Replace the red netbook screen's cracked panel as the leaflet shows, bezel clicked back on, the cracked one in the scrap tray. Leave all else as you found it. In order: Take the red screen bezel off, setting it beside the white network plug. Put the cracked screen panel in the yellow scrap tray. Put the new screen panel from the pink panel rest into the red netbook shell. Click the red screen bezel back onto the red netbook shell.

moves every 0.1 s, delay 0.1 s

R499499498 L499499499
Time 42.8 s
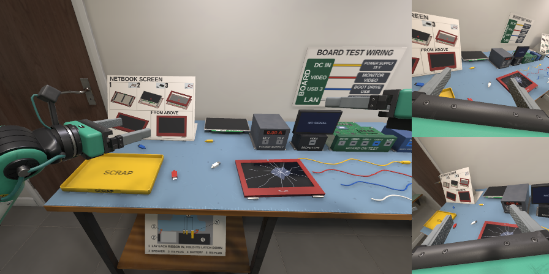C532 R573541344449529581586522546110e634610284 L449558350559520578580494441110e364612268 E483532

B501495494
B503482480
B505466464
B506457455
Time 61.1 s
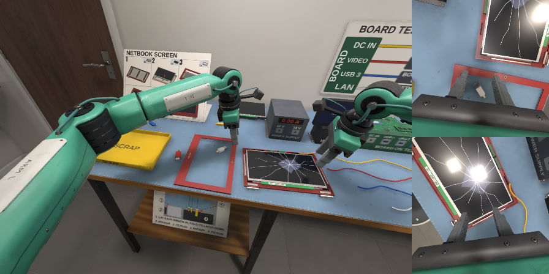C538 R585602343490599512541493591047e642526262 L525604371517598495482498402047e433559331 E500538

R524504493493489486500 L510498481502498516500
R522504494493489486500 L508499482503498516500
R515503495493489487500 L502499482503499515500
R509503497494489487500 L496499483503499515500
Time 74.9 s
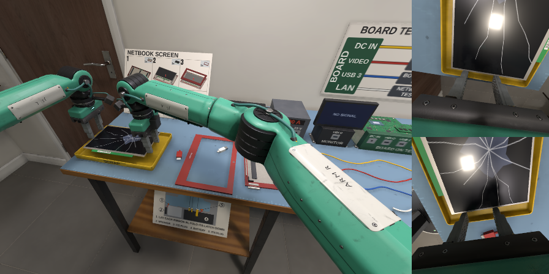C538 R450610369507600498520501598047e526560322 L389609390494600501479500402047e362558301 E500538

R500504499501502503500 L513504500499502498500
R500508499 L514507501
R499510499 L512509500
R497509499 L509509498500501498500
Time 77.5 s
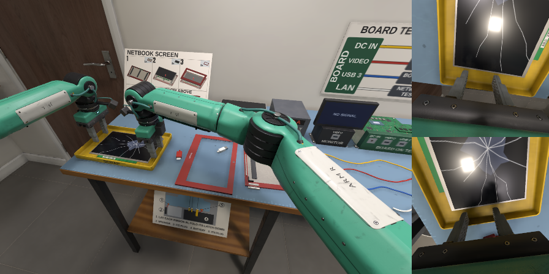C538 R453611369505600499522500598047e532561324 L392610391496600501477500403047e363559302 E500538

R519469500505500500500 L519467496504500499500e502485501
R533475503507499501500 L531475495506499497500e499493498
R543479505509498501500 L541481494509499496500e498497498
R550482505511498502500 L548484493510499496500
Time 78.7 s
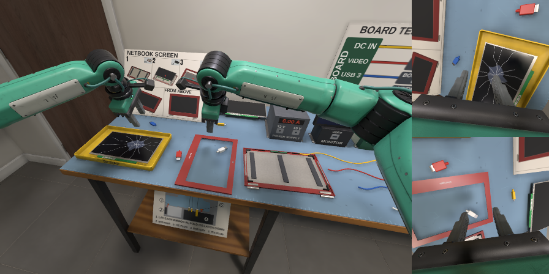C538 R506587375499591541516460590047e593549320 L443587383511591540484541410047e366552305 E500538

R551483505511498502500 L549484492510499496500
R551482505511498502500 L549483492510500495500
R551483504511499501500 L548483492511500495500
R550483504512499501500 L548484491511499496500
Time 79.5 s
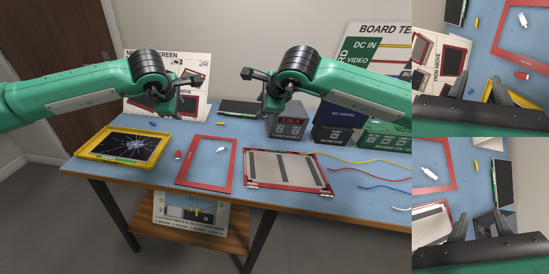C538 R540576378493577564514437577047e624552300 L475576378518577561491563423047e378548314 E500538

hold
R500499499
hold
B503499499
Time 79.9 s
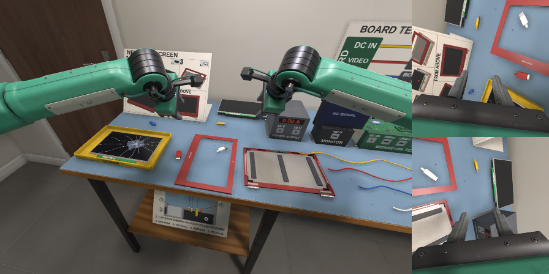C538 R540576378494577564514438577047e624552300 L475576378519577561491563423047e378548314 E500538

B510497497
B522493493
B533489489
B542486486
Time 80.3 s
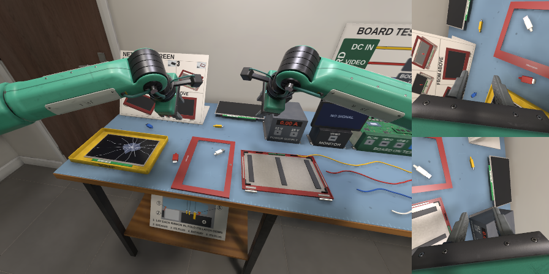C538 R541575379494577564514437577047e625552302 L476576379519577561492563423047e379548315 E501538

B548484484
B552483483
B552483483
B549484483
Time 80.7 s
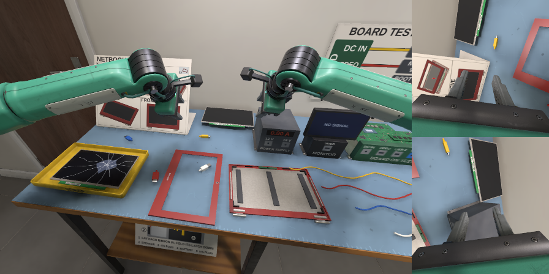C538 R541576378494577564514438577047e624552300 L475576378519577561491563423047e378548314 E500538

B544486485
B536488488
B526491491
B515495495
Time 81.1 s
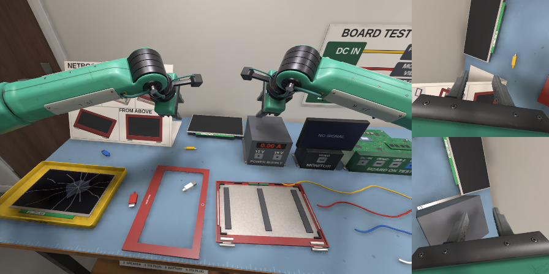C538 R540576377494577563514438577047e624551299 L475576377519577561491563423047e378548313 E500538

hold
hold
hold
hold
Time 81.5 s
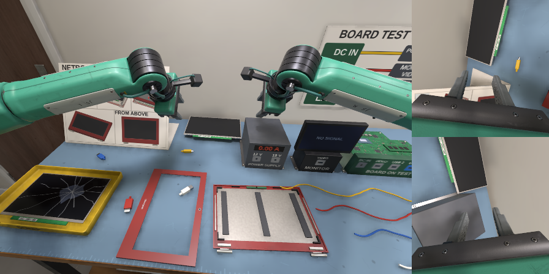C538 R541575378494577564514437577047e625551301 L475575378519577561491563423047e379548314 E500538

hold
hold
hold
hold
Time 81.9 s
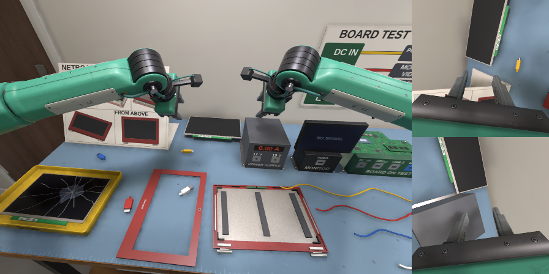C538 R540576378494577564514438577047e624551300 L475576378519577561491563423047e378548314 E500538

R500502508494501497500 L499502508495499504500
R501506517487502495500 L499505518489498508500
R501507522484502494500 L500506523486497510500
R501507521484502493500 L500505521486497510500
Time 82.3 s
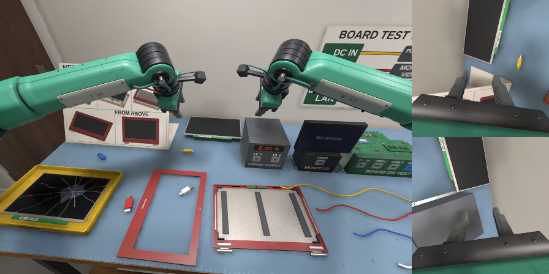C538 R541578384500586551513449585047e618549306 L475578384510586551488552415047e386546318 E500538

R501505519484502493500 L499503519487497510500
R500504519485502493500 L499503519487498510500
R501505519485502493500 L499504520487498510500
R501505520485502493500 L499503520487497510500
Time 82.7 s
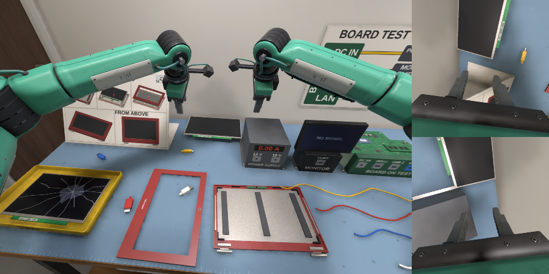C538 R542581392509595530511469594047e604546314 L475580393495594533484532407047e401543324 E500538

R501505520485502493500 L499502520487497510500
R500504519485502493500 L499502519487497510500
R500505518486502493500 L499504518488497509500
R500508517487502494500 L499507517489498508500
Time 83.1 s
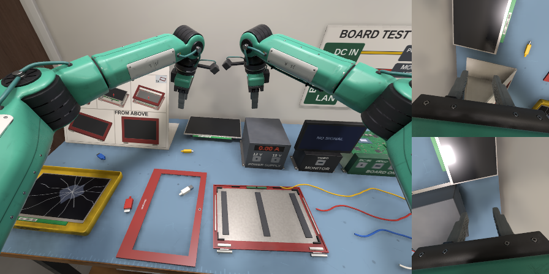C538 R542583401519598508512490599047e585544321 L475582401481597514485511402047e421541327 E500538

R499514513490502495500 L497513513491499507500
R497521509493501496500 L496519510494499505500
R496527505 L495526506498499503500
R494531503499500499500 L494532503
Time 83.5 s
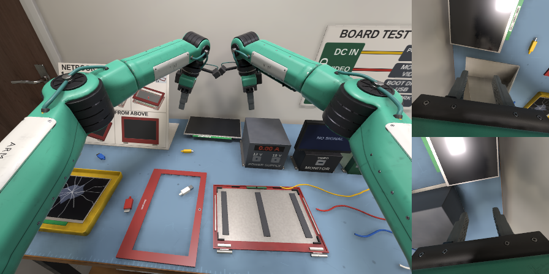C538 R541591406524597496513501599047e571548325 L475590406474596503486500401047e434545329 E500538

R495534501 L493535501
R494533501 L494533501
R496521500 L497520500
L499507499
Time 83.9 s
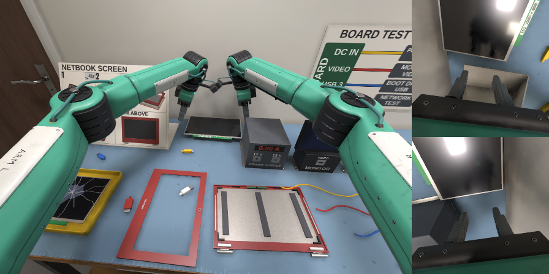C538 R539604406524597495513501599047e569554326 L472603407473596503487500401047e431552329 E500538

hold
R500498497
hold
hold
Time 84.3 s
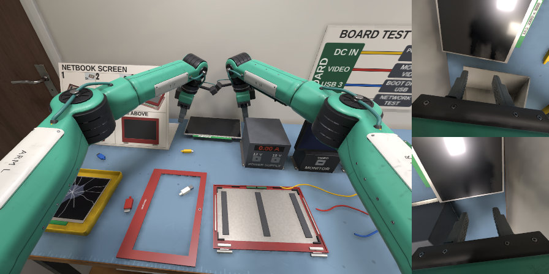C538 R539604406524597496513501599047e570554326 L472603407473596504487500401047e431552330 E500538

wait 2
R499499498 L499499498
L498499498
R499499498
hold
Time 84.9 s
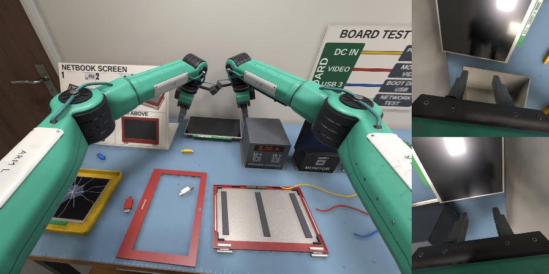C538 R539604406524597496513501599047e570554326 L472603407473596504486500401047e430552330 E500538

hold
hold
hold
Re493490500
Re493485499
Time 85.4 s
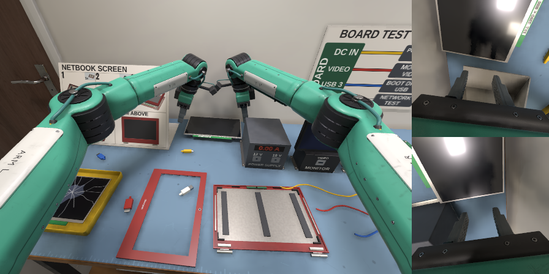C538 R539605406524597495513501599047e570553326 L472603407473596504487500401047e430552330 E500538

Re492485499
Re491487499
Re490488499
Re490490499
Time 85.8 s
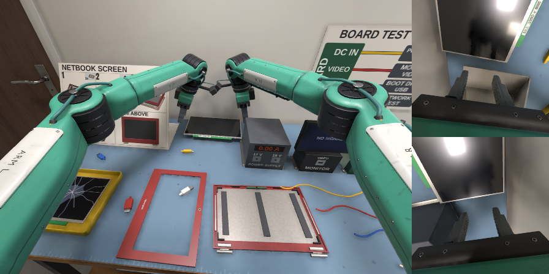C538 R539604406524597496513501599047e568546325 L472603407473596504487500401047e430552330 E500538

hold
hold
hold
R500508499500500502500 L501507498
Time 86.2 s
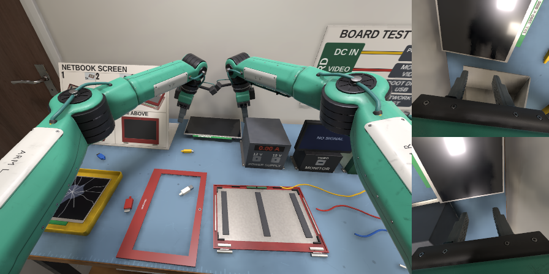C538 R539604406524597496513501599047e567544325 L472603407473596504487500401047e431552330 E500538

R499516499501501503500 L501516497499501500500
R500520500501501504500 L501521497
R500518500501500504500 L501520498
R499514499 L502515498
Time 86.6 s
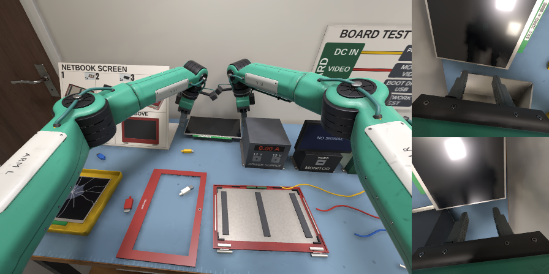C538 R539612407519598496514501599047e570547325 L473611406473596503486499401047e431556330 E500538

R498508498 L502508498
R497503499 L502503498
R495501499 L503500498
R494499499 L505499498
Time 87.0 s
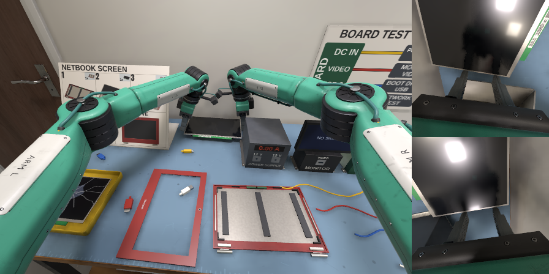C538 R538614407519598497514501599047e570549325 L474613406473596503486499401047e431557330 E500538

R494499499500500501500 L506498497
R493497498501500507500 L506490497499500498500
R493495498502500514500 L506480497499501496500
R493491498502500517500 L507473498500501495500
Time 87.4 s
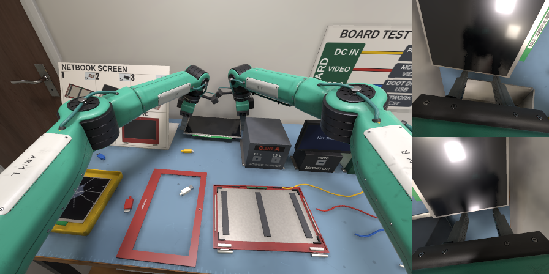C538 R538614407511599498514501599047e574549324 L473610406474597502486498401047e432556330 E500538

R493489498502500517500 L508472497500501495500
R492487498502500515500 L506472497500500495500
R491484497501500513500 L506472497
R491480497501500509500 L505472497500501499500
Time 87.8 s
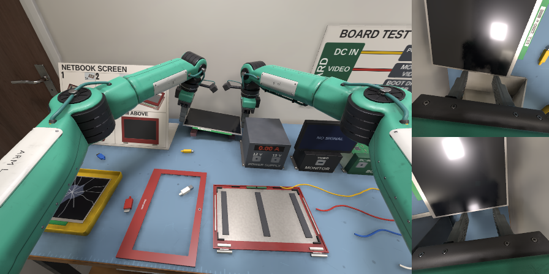C538 R537610407492600501514500599047e583549323 L474599406478598502487499401047e431550329 E500538

R492479497501500506500 L505474496500501500500
R492485497 L505484496
R493492498 L505493497
hold
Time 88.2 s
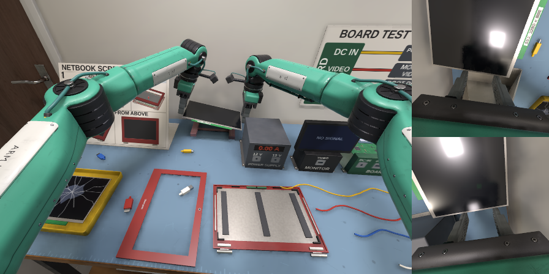C538 R536605407488599501514500599047e584547322 L473592406477597502486499401047e432547329 E500538

R494496498500500502500
R494496498
R494491497 L506494496
R493473493 L505475493
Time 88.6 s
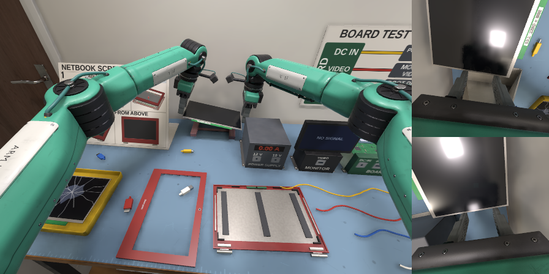C538 R536604407488599501514501599047e584547322 L473592406476597502486498401047e432547329 E500538

R492455488 L504458488
R491449481500500501500 L503454481
R492456473500500499500e506475493 L503464473500500496500
R492469464499500497500e514477489 L503481463500500493500e465482493
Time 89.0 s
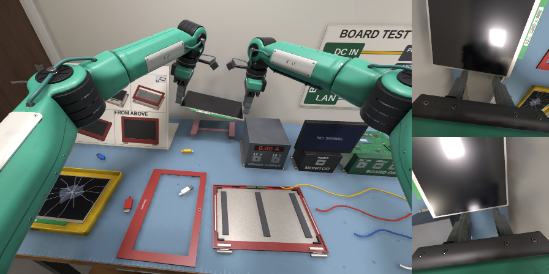C538 R536588400490599501514500599047e588537319 L473576400477597502486499401047e426538327 E500538

R491481456499499496500e519481487 L502495454499500492500e455481489
R490489452499497496500 L501505448499498492500e453490488
R489492454499496496500 L501509445499496491500e454501489
R487496457499494496500 L500511444499494491500e456507489
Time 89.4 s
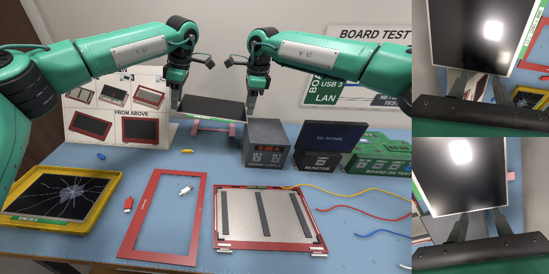C538 R534583383498600500511500599047e597530313 L471576380485599502489500401047e405533322 E500538

R485498461499492496500 L499511444498493492500e460507488
R484500463499491497500 L499511444499492493500
R485500466500492498500 L500510448499492493500
R488499478500495500500 L502506467
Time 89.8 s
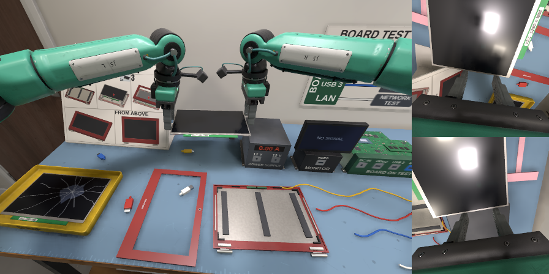C538 R531584369506600500500500600047e600527310 L467581359492600500501500400047e389535317 E500538

R492498491
hold
hold
R494497497500500502500
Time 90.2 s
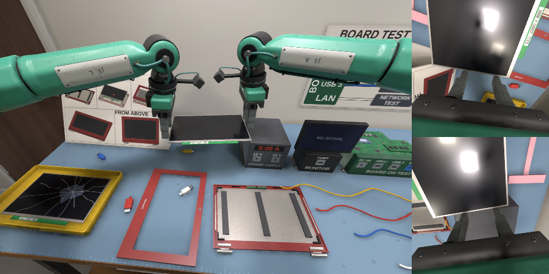C538 R530584367506600499498501600047e600527309 L467582356493600499502499400047e387536316 E500538

hold
B497498499
B488493497
L507497497500500498500 B476487495
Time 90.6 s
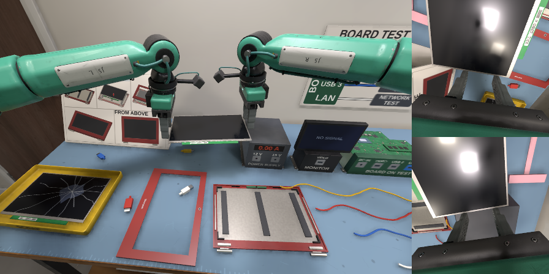C538 R530584367507600499498501600047e601526308 L467583356494600498502499400047e388536315 E501538

B464480493
B455475491
B448471490
B444469489
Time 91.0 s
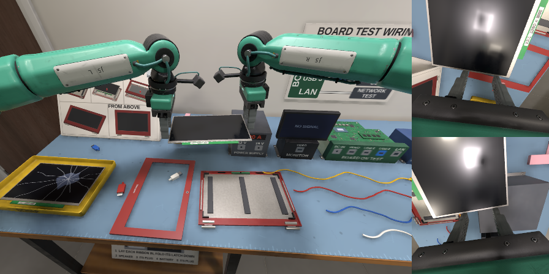C538 R530583366506600499498501600047e601526309 L467582355493600499502499400047e387536316 E500538

B444469489
B447470490
B453473491
L505499501 B460478492
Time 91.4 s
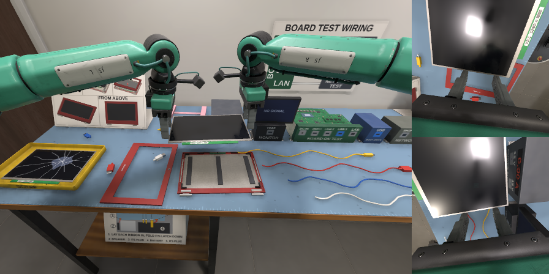C538 R530583367506600500498501600047e600527310 L467582356493600499502499400047e387536317 E500538

B471485494
B483491496
hold
L504500501500500497500
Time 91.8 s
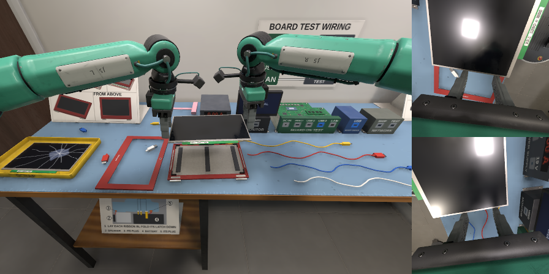C538 R530583368506600500498501600047e600527311 L467582357493600499502499400047e387536317 E500538

hold
hold
hold
hold
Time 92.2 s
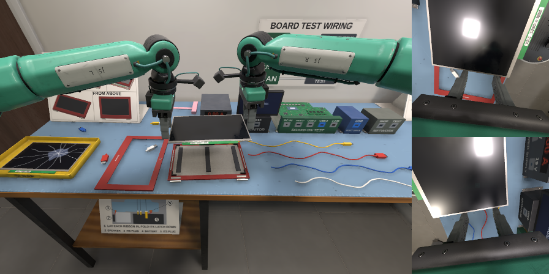C538 R530583367506600499498501600047e600527310 L467582356493600499502499400047e387536316 E500538

hold
hold
hold
hold
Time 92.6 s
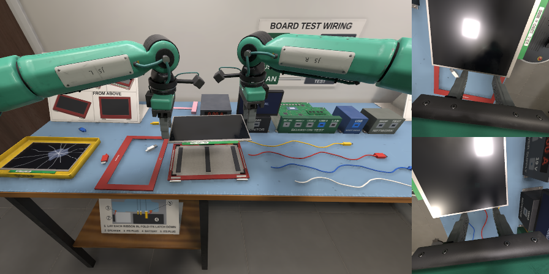C538 R530584367506600499498501600047e600527310 L467582356493600498502499400047e387536316 E500538

R493520498 L505520499
R492543499 L504542500501501498500
R492553500 L504552501
R493547499501501502500 L505547500
